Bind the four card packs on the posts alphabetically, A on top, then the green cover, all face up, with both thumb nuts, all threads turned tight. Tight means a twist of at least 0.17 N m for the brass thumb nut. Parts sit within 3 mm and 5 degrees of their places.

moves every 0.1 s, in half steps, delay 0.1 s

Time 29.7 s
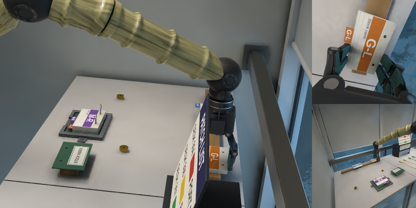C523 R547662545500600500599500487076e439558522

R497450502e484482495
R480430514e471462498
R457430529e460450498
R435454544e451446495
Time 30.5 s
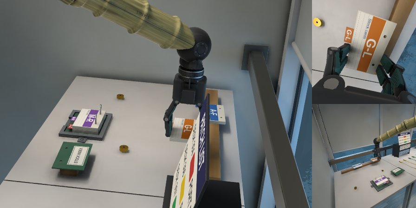C523 R529648557501600499599499487076e424542521

R407500560e456458504
R409498559e457460506
R409498559501498502500e459462509
R409500559e459464512
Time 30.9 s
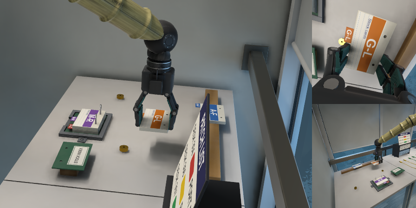C523 R506647571501600499599499488076e415532522

R407500560e461464516
R409500559e462466517
R409500559e462466519
R409500559501498502500e463468521
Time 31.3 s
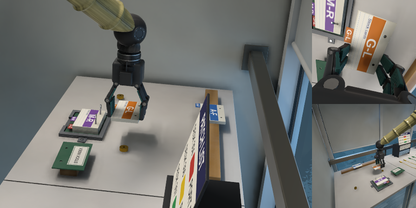C523 R486648584500600499599499488076e405524526

R409500559e465468524
R411506558e470470528
R420512553e477476529
R438518540e487484526
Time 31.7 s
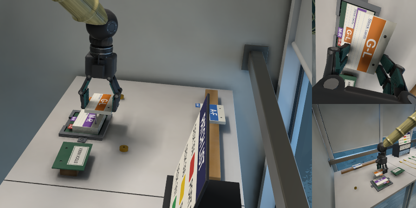C523 R467649596500600499599500489076e398516532

R459522528e499492519
R480516514
R494504506500498500500
hold
